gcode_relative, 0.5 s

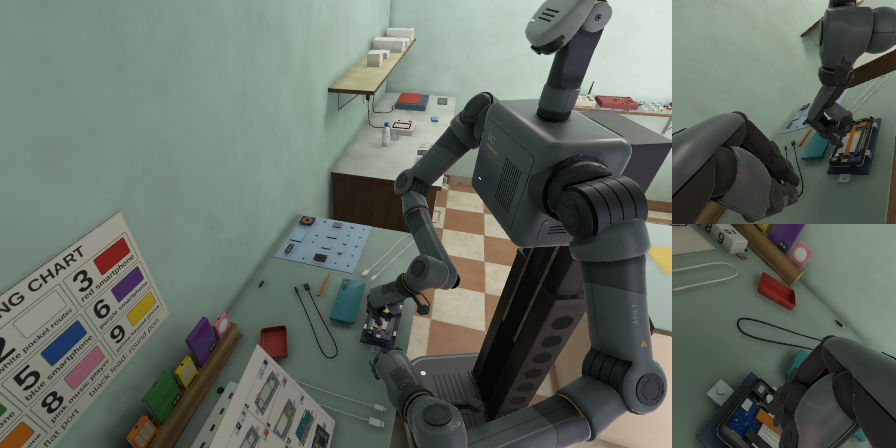R 392 68 877, 0 -1 -100, 97 -26 0, 0, tips 25 45 81, 24 49 124, 6 44 76, -13 40 67. L 408 284 981, 7 -43 -90, -34 84 -43, 0, tips 16 -41 123, 24 -52 125, 6 -51 124, -13 -52 121. Base. Camera 530 687 1687, -3 -80 -60, -100 6 -3

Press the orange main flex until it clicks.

T1 G91 G1 X0.0 Y0.1 Z-10.9
T2 G91 G1 X0.0 Y0.0 Z0.0 A0.0 B0.0 C0.0 S0.2
